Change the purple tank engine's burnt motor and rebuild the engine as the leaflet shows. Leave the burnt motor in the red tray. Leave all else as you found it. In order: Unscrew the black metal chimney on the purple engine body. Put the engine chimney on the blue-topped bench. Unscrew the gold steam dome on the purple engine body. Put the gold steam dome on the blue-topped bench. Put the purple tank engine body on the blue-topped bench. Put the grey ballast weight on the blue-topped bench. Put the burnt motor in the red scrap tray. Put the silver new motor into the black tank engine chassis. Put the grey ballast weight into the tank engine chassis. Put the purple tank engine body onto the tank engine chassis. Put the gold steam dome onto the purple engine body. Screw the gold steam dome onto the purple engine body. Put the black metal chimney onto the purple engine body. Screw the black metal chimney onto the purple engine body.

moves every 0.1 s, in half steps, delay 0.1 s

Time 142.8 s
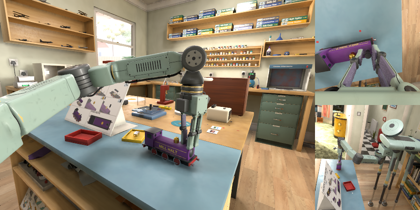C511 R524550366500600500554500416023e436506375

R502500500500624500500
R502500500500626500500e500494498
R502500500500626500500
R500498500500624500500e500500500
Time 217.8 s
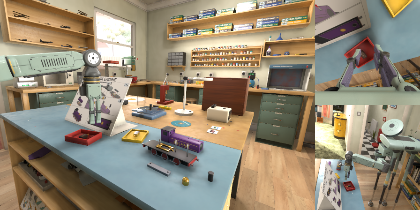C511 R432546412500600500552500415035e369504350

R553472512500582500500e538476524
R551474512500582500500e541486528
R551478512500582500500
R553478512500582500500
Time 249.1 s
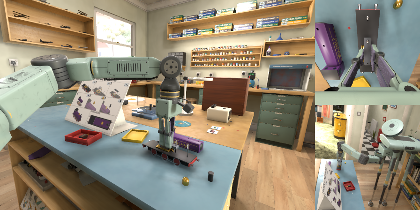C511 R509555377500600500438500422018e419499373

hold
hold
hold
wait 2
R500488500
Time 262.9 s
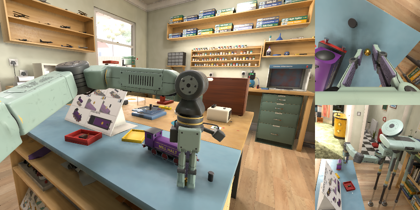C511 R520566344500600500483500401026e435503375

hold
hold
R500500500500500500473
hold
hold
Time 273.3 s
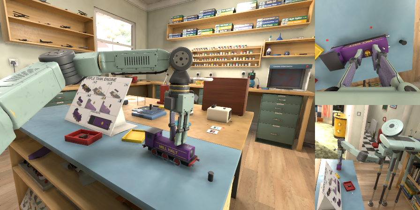C511 R516550372500600500570500429025e426496372

R500498498500376500500
R500500498500376500500e500506502
R500500500500374500500e498500500
R502502500500376500500e501510504
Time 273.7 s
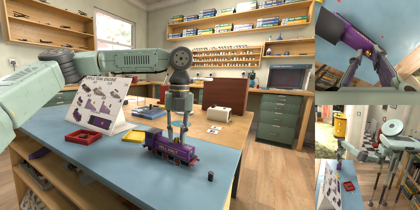C511 R515550371500600500600500509025e425495372

R500500502500384500487e500500500
R500500500500426500500
R500500500500470500500
hold
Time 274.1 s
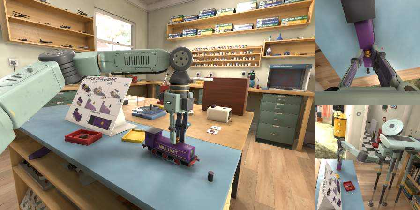C511 R516550372500600500573500569017e425496372

hold
hold
R500498500500508500496
R500498500500550500500
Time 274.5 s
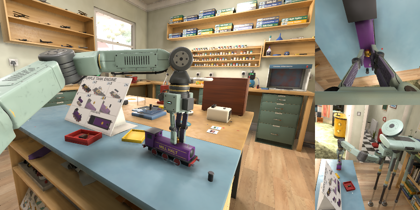C511 R516550372500600500572500569016e425495372

R500500500500594498500e502534513
R500500500500620498500
R500498500500624500500
R500498500500628500500
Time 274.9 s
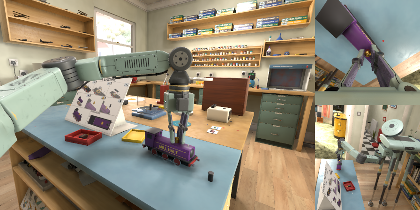C511 R516550372500600500600500499016e426502374

R500500500500624500500
R500500500500624500500e502508502
R500500500500624500500
R500500500500626500500e502508502
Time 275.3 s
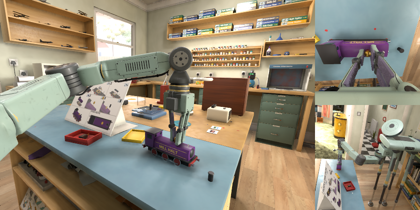C511 R516550372500600500570501429016e427505375

R500500500498626500500e500494498
R500500500500626500500
R500500500500626500500e502504500
R500500500500626500500e502494498
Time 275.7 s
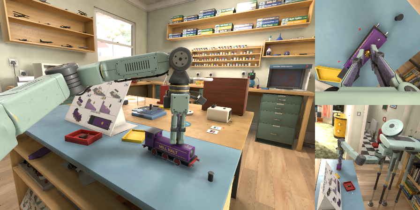C511 R516550372500600500489501401016e427505375

R500500500500624502500
R500500500500626502500e502500500
R500500500500626500500e500500500
R500500500500626500500
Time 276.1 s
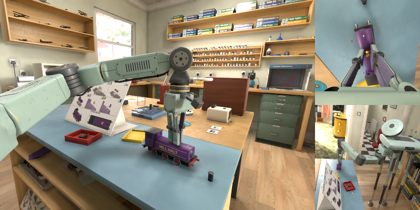C511 R516550372500600500415500447016e427506375

R500500500500624500500e500494498
R500500500500626500500
R500500500502622500500e502508502
R500500500502624500500e500492498
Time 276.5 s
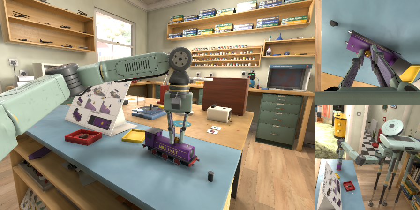C511 R516550372500600500409500542016e427507376

R500500500500618500500
R500500500500578500500
hold
R500500500502504500500
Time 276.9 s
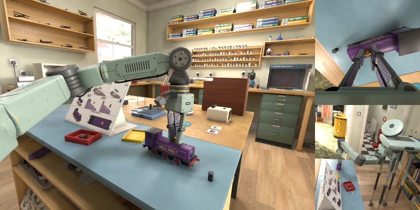C511 R516550372500600500445501584016e427507376

hold
R500500500500500500510
R500500500500500500509
hold
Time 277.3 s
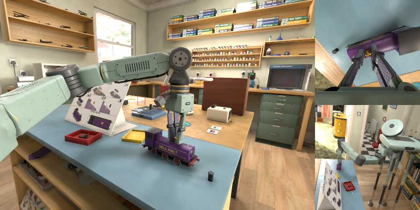C511 R516550372500600500445500584023e427507376

hold
R500500500500492500500
R500500500500450500500e497482495
R500500500500406500500
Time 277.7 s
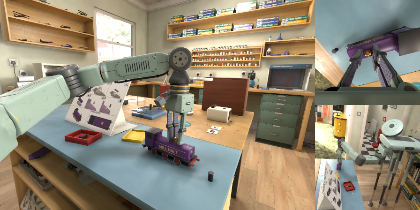C511 R516550372500600500441500581025e427507376

R500498500500380500500
R500500500498376500500
R500498502500374500500
R500500502500374500500
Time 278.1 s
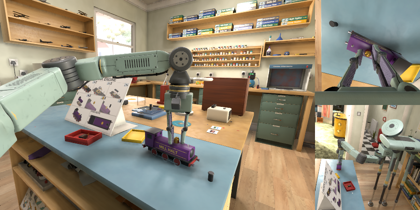C511 R516550372500600500401500510025e426500374

R500500500500376500500e499488496
R500500500498374500500
R500500500500376500500e500506502
R500498502500376500500
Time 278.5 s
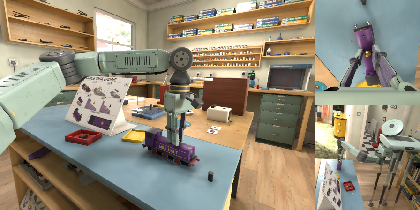C511 R516550372500600500429500429025e426496372

R500500500500376500500e500506502
R498500500500376500500e498504502
R500500498500374500500e500504502
R500500500500374500500e498498500
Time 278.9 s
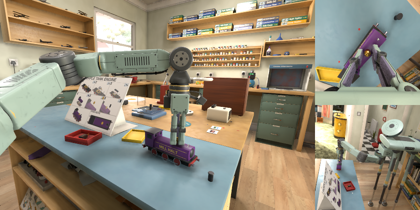C511 R516550372500600500511500401025e426497372

R500500500500376500500e498494498
R498502500500374500500e498500500
R500500500500374500500e498494498
R500500500500374500500e500504502
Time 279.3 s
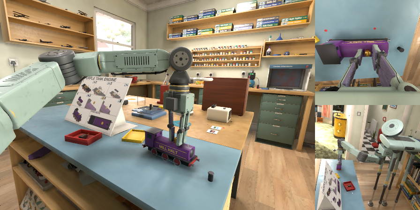C511 R516550372500600500584500446025e425496372

R500498500500376500500e500500500
R500500498500376500500e502508502
R500500500500374500500e498500500
R500500500500384500487
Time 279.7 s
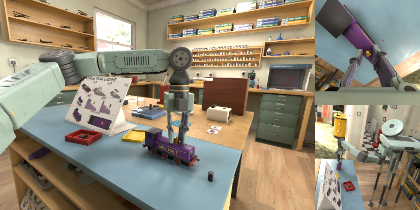C511 R516550371500600500595500532025e425496372

R500500500500426500500
R500500498500468500500
hold
hold
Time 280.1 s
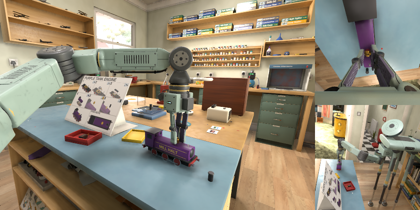C511 R516550372500600500572500570016e425494371

hold
R500500500500510500500
R500500500500550500500
R500500500500594500500
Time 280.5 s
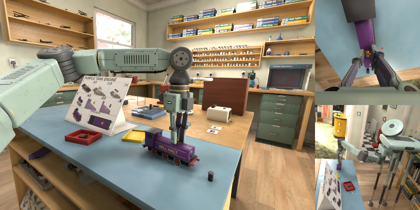C511 R516550372500600500581500558016e425495372

R500500500500618500500
R500500500500622500500
R500500500500626500500e506542513
R500500500500624500500
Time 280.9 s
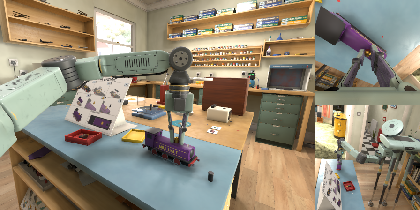C511 R516550372500600500599500488016e426500374

R500500500500626500500
R502500500500626500500e502506502
R502500500500624500500e500498500
R502500500500624500500
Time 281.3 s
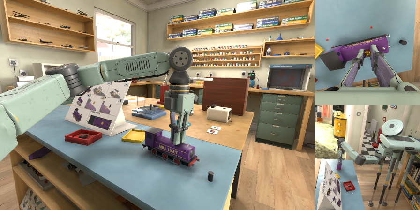C511 R516550372500600500553500415016e427506375

R500500500500626500500e498498500
R500502500500626500500
R500500500500624500500e500508502
R500500500500626500500e500496498
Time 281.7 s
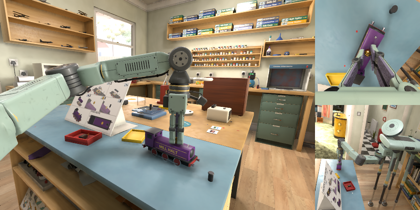C511 R516550372500600501468501405016e427506375

R500500500500626502500
R500502500500624502500e500494498
R500500500500626500500e500492498
R500500500500624500500
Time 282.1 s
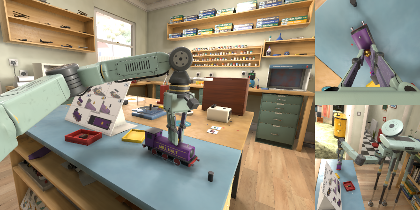C511 R516550372500600500406500466016e427506375

R500500500500626500500e500500500
R500500500500628500500e498498500
R500500500500624500500
R500500500502618500500e504508503
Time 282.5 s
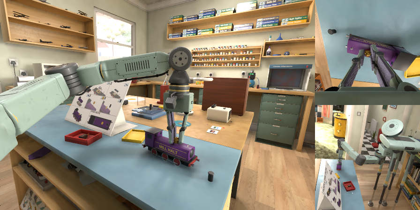C511 R516550372500600500421500561016e427506376

R500500500502576500500
R500500500500530500500
hold
hold
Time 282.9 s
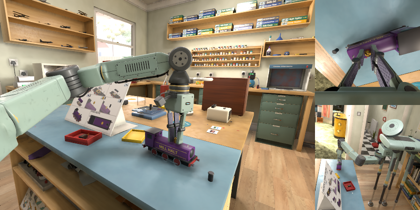C511 R516550372500600500446500584016e427507376

R500500500500500500510
R500500500500500500509
hold
hold
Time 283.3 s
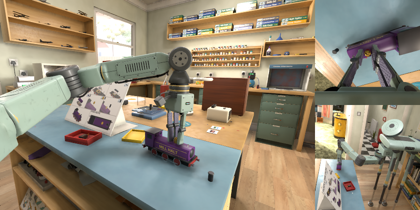C511 R516550372500600500446500584025e427507376

R500500500500492500500
R500500500500454500500
R500500500500412500500e496470491
R500500500500388500500
